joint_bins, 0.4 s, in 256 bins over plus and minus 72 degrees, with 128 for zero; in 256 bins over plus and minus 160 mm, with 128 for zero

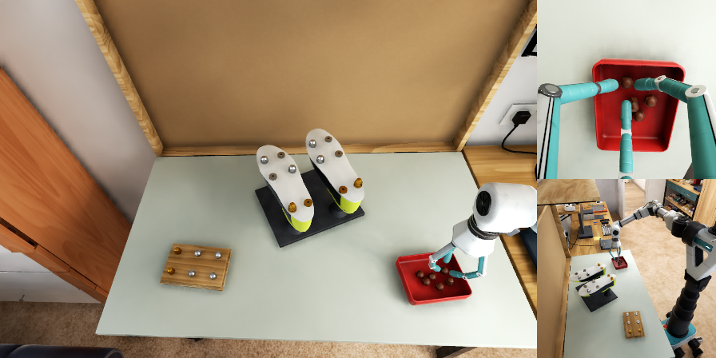R joints 90 103 -116 85 -88 63 14, 277 -662 41, 0 0 -100, -84 55 0, 25, tips 0 -19 199, 16 9 199, -17 9 199. Torso joints 380. Camera 39 -208 852, 61 -6 -79, -19 -98 -7

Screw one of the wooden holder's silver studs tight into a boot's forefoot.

126 128 140 149 120 138 117 37 128 128 128 128 128 128 128 128 128 128
